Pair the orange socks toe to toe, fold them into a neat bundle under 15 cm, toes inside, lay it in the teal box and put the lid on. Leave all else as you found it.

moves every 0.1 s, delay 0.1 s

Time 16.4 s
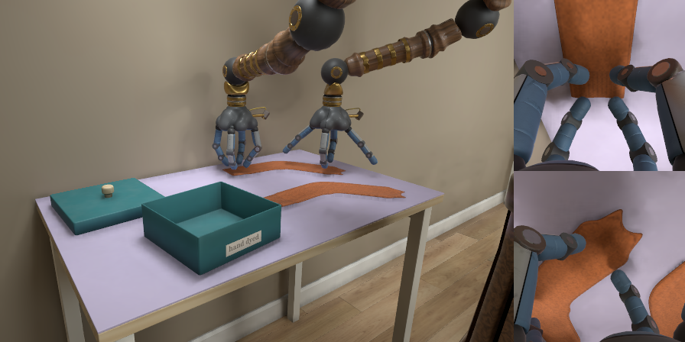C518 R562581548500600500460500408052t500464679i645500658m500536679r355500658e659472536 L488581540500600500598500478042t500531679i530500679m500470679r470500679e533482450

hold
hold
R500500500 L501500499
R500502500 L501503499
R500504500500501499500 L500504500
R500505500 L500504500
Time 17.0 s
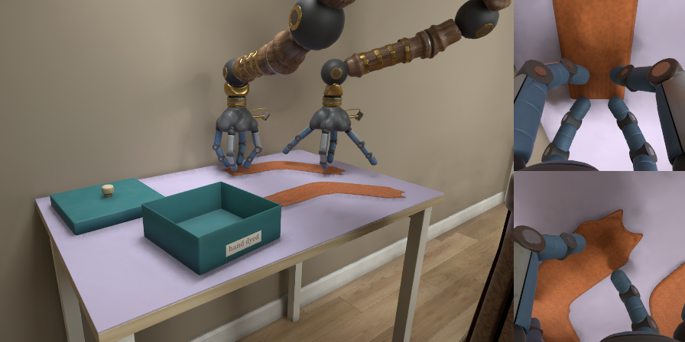C518 R562582548500600500460500408052t500464679i645500658m500536679r355500658e659472536 L488583540500600500598500478042t500531679i530500679m500470679r470500679e533482450

R500504500500500500500 L500503499
R501504499 L501503499
R502504499 L501503499
R501504499 L501504499
R500504499 L500504499
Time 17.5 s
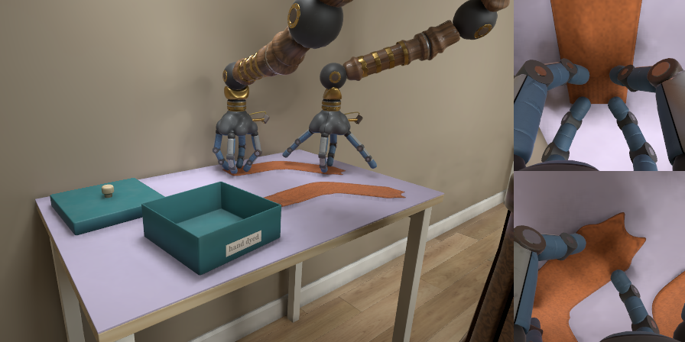C518 R562585548500600500459500409052t500464679i645500658m500536679r355500658e657473535 L488585541500600500598500478042t500531679i530500679m500470679r470500679e533481452

R500504499 L500504499
R501505499 L501505498
R501499499 L501499499
Rt500500501 Lm500499501r499500501
L500500499
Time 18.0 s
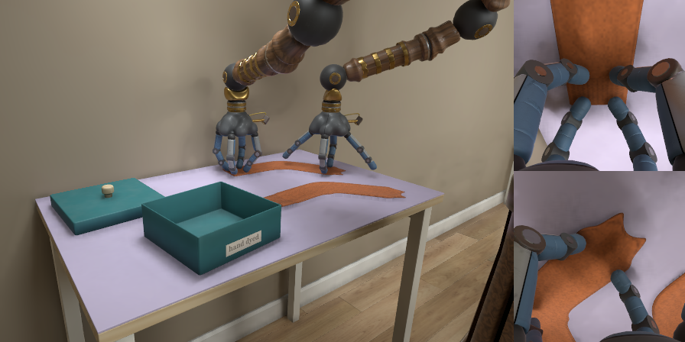C518 R562586548500600500459500409052t500464679i645500658m500536679r355500658e656473535 L488586541500600500598500478041t500530679i530500679m500470679r470500679e532480453

hold
hold
Rt500499500
L501500497m500499500
R500501499t500499500 L501501497
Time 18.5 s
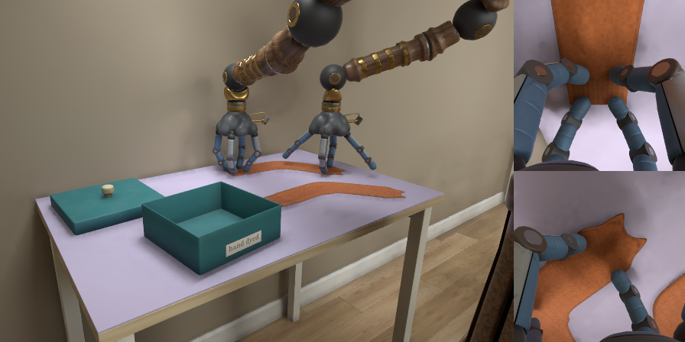C518 R562586548500600500459500409051t500465679i645500658m500536679r355500658e656473535 L488586541500600500598500478041t500531679i530500679m500470679r470500679e533480453

L501502498r499500500
L501503498t500501500
Rt500503501m500497501 Lt500496500i497500500m500503500r504500500
R501501500t500504500m500496500 L501503499i496500500m500504500
Rt500505500m500496500 L502503499t500496500i496500500m500504500
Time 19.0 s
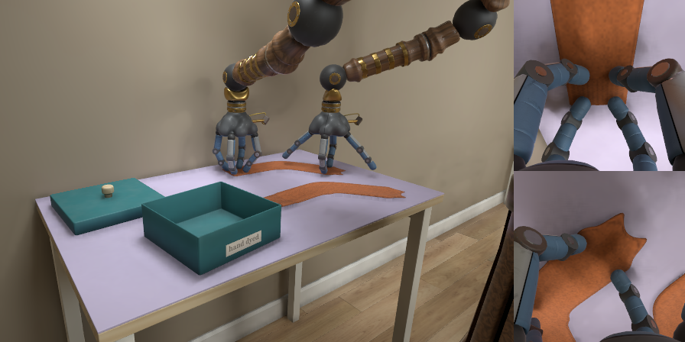C518 R562586548500600500459500409049t500466679i645500658m500534679r355500658e656473535 L488586541500600500598500478038t500529679i529500679m500471679r471500679e533480453

R501502499t500505500m500495500 L503503499t500496500i495500500m500504500r504500500
Rt500504500m500495500 L503503499t500496500i496500500m500504500r504500500
Rt500504500 L503503500t500496501i496500501m500504501
Rt500504500m500495500 L503503500t500496501i496500501m500504501r504500501
Rt500504500 L503502499t500496501i496500501m500504501r503500501
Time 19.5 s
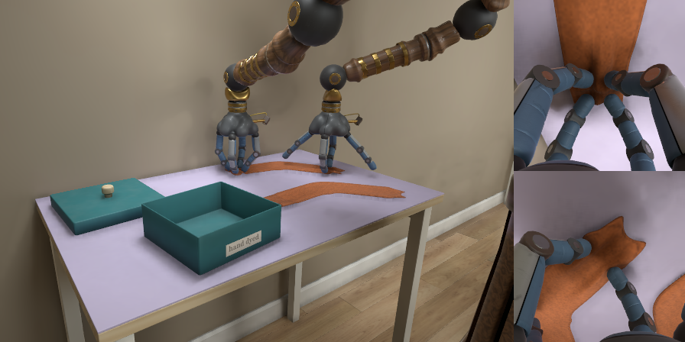C518 R562586548500600500459500409033t500474678i645500658m500527678r355500658e656473535 L488586541500600500598500478023t500521679i522499679m500478679r478500678e533480453

Rt500504500m500496500 L503503499t500496500i495501500m500505500r504500500
Rt500504501m500496501 L503503499t500495500i494501500m500505500r505500500
Rt500503501m500496501 L504502499t500495500i494500500m500505500r505500500
Rt500504501m500496501 L504502499t500495500i494500500m500505500r504500500
Rt500505500m500495500 L503502500t500495500i494500500m500505500r505501500
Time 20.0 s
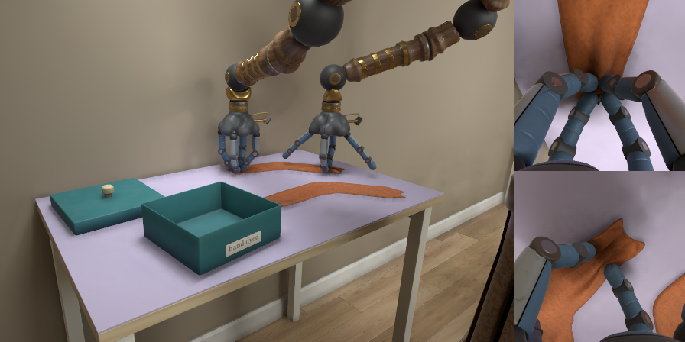C518 R562586548500600500459500409022t500480679i645500658m500521679r355500658e656473535 L489586542500600500598500478011t500514679i515500679m499484679r484499679e533480453

Rt500505500m500495500 L503503500t500495500i494501499m501506500r505501500
Rt500505500m500495500 L504503499i498501499m501506500r506501500
Rt500504500m500495500 L504503499500500499500t500496498i494501497m501505498r505500498
Rt500504500m500495500 L504503499t500486492i479501489m501519489r519500489
Rt500504500m500495500 L503503499t500477486i467501479m501531479r530500479
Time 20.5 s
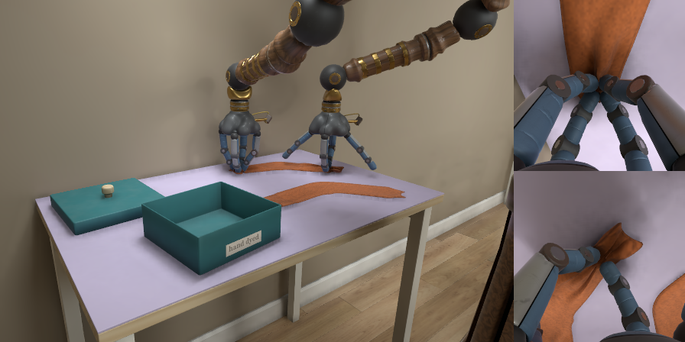C518 R562586548500600500459500409005t500489678i645500658m500513679r355500658e656473535 L490585542500600500598500478006t500512680i513499680m499486680r486500680e533480453

Rt500504500m500496500 Lt500473482i462501472m501536473r536500473
Rt500504500m500495500 L502502498i463501473r536500474
Rt500502500m500498499 L502501498
Rt500510494i497500503m500484491r503500503
Rt500519488i493500506m500472481r507500506
